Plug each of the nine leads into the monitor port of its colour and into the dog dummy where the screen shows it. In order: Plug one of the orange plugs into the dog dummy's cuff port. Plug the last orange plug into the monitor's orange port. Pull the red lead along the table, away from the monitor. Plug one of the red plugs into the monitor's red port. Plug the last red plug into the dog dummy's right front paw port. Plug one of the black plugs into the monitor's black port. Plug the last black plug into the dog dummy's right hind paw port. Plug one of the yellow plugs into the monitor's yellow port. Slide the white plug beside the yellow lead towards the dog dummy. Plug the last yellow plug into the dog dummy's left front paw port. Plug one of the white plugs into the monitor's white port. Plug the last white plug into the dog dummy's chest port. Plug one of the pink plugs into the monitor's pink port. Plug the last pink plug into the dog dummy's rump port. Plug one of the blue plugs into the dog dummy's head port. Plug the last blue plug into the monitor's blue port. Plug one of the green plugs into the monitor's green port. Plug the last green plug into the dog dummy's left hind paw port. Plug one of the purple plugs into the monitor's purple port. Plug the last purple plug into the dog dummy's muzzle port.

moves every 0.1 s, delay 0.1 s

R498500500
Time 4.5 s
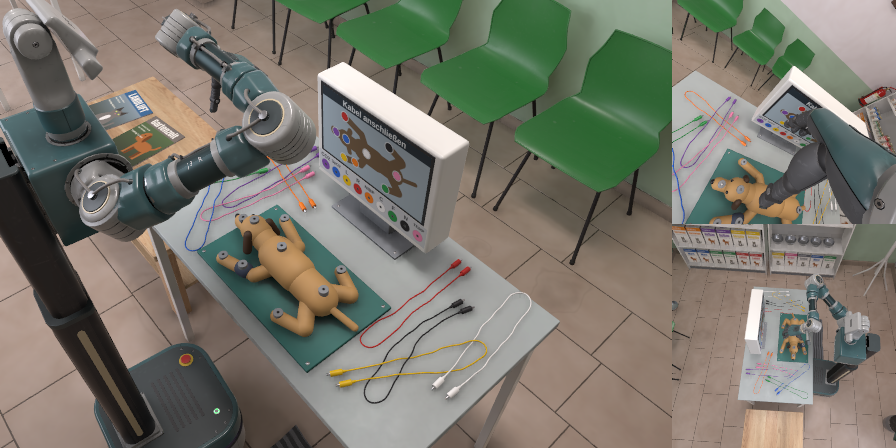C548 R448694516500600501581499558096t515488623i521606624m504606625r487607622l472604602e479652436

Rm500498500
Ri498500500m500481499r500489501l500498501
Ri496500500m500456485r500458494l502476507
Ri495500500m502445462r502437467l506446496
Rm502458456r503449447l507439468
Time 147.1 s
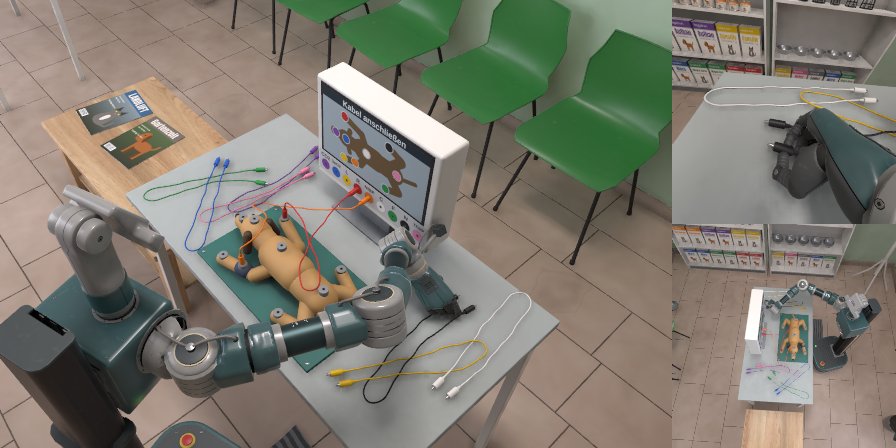C548 R576806459546586521541500409000t519537605i518560606m506544570r490540563l479540556e523733400

Rt500512494i502488495m500500497r500500497l500500498
R499497500
R500492499m500500497r500501497l500501498
R504487493t501511494m500500497l500501498
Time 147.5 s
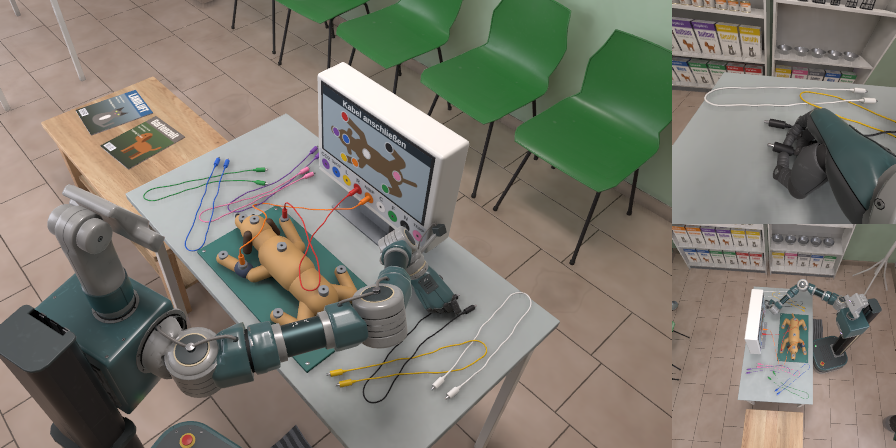C548 R576805459546586521541500409000t518537605i518560607m506544566r490540559l479540553e523733400

R506483485t501507497i502492497r500501498
R503471480502498500500t500504498i501494498m500501498r500501498l500501498
R497457478503496500500l500501499
R486449481503495500500t500506497i501493497m500501499r500502499
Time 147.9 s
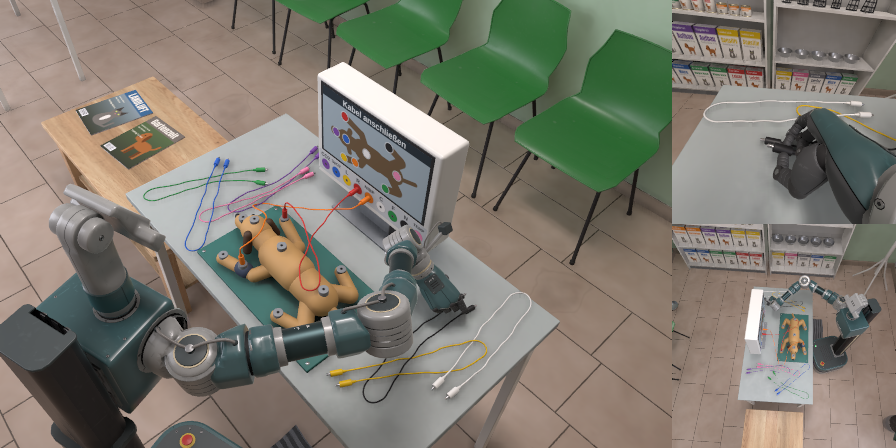C548 R578793452546585524544502410001t518536606i518560608m506544563r490541556l478542551e526727388

R475451487503495500500
R466456497503494500500t501508496i502492496
R460462505503495501500t501509495i502491495e497485487
R455471514503495501500t501511494i502490494
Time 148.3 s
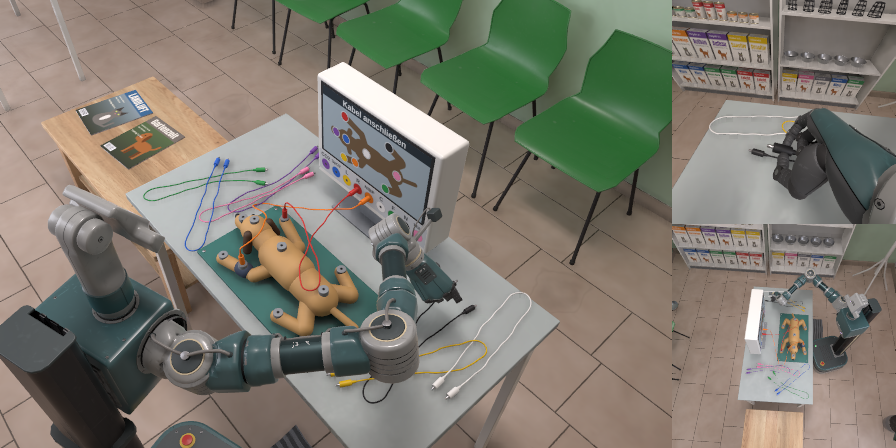C548 R565775450543584532551507414001t518537605i519560608m506545563r490543556l478542551e525720377

R452479521503495501500t501512494i501488494
R452488527504495501500t501513493i501487493
R453494531504495501500
R454499534503495501500t501512494i502489494
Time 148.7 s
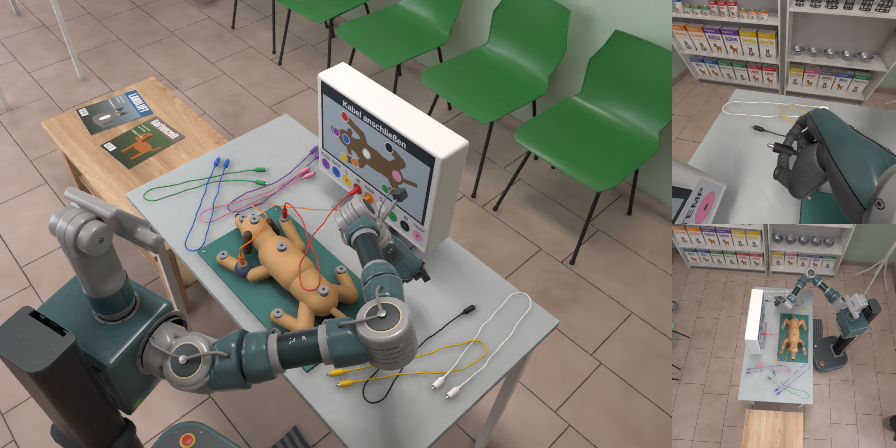C548 R548769459540583539556511418000t518537605i518560607m506545563r490543556l478542551e525717380

R457500536503494501500t501507497i501493497e494493534
R468502540503494501500t501505498i501495498e492494536
R481505543504495501500
R501510539503495501500
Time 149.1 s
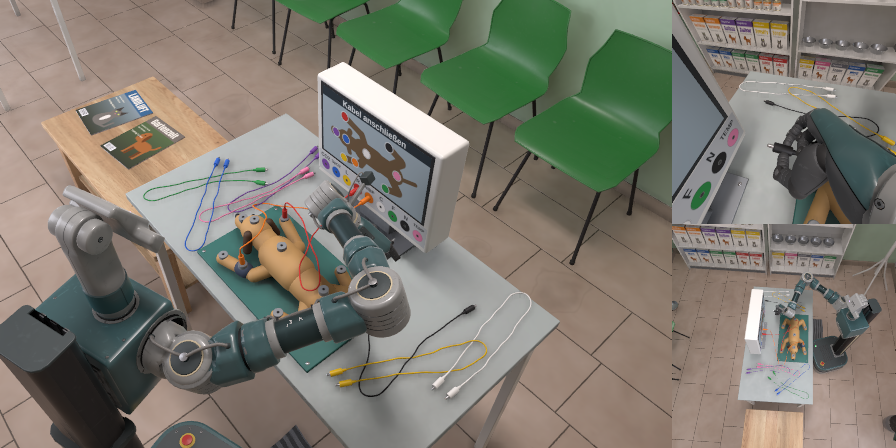C548 R533769475536582545562515423001t518537606i518561608m506545563r490543556l478542551e522714395

R517515530503495501500t500506497i501493497
R521517519t501508496i502492496
R515516511502498500500t501509495i502491495
R507510505t501511494i502489494
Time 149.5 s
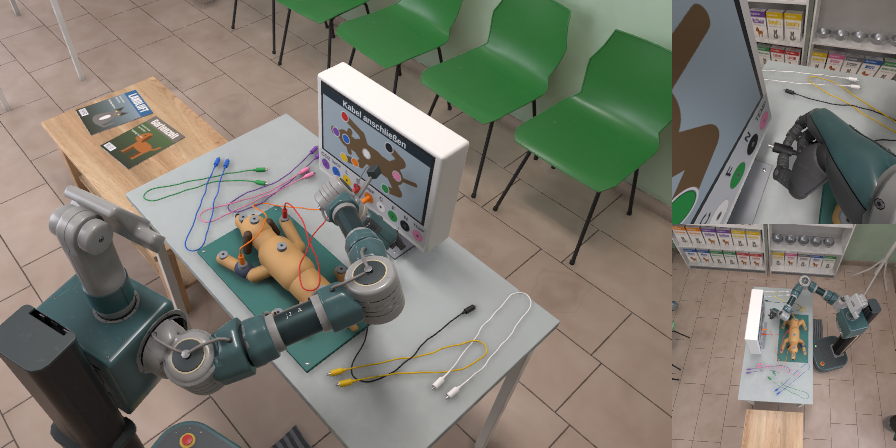C548 R539776487532581550566518427001t518537605i519560608m506545563r490543556l478542551e520718404

R502503501501499500500t501507497i501493497
Rt501505498i501495498
hold
Ri501494497
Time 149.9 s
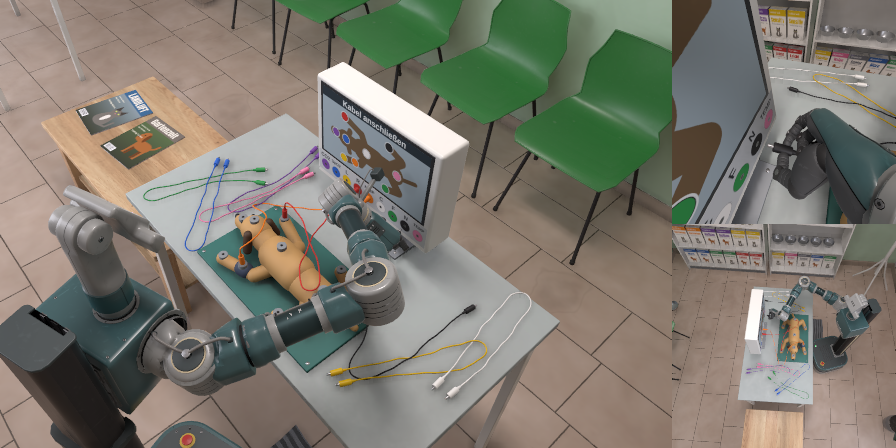C548 R540777488532580551567519428001t518537606i519561608m506545563r490543556l478542551e520719403

hold
R500500501499500501500
R501500504497499503500
R502500506497499503500
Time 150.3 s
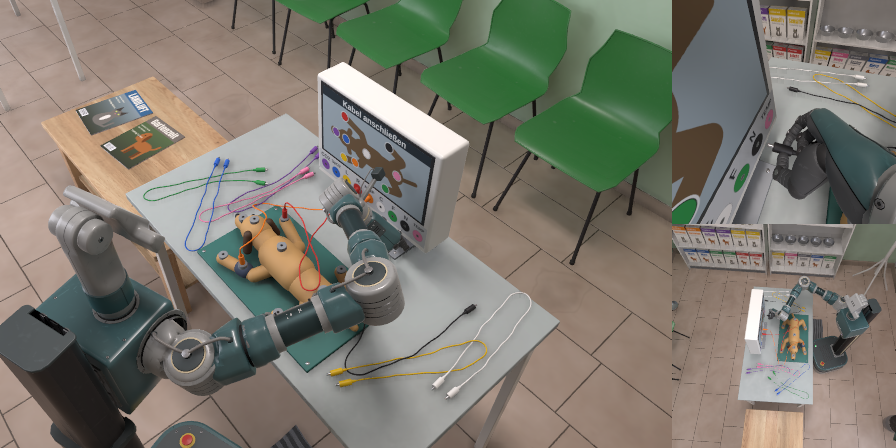C548 R540777489530582549567519428001t518537606i518560608m506545563r490543556l478542551e520719404

R503500506498500502500
R503500504499500501500
R502499503
R502499502
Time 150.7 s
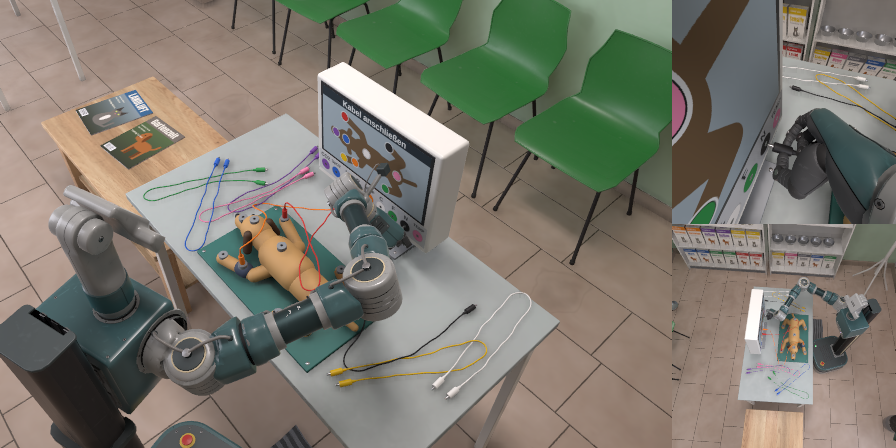C548 R542778491528583548566519428001t518537606i518560608m506545563r490543556l478542551e519719406

R502499502
R501498502
R499496502t501506497
R497494503t501508496i501492496
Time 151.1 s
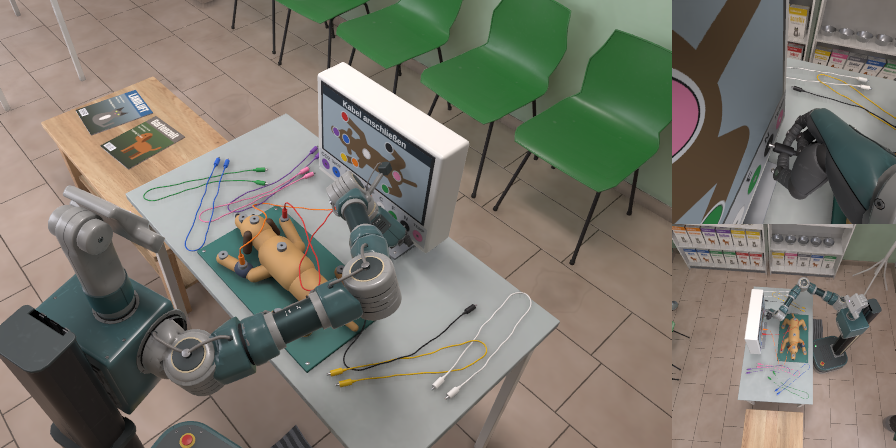C548 R542778491528583548566519428001t518537605i518560608m506545563r490543556l478542551e519719407

R497494504t501509495i501491495
R497495504t502510495i502490494
R499496503t502511494i502488493
Rt502513494i502487493
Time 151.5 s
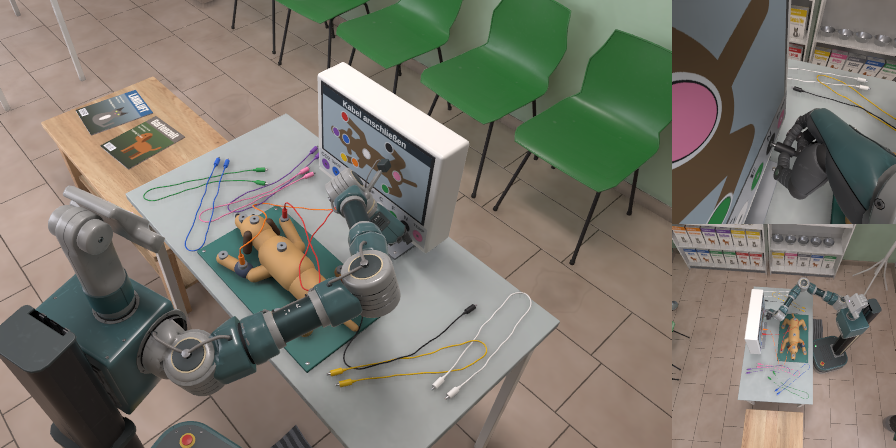C548 R542776492528583547566519428000t518537605i518560607m506545563r490543556l478542551e519719408

R499498502
hold
R499498502i503487493
hold
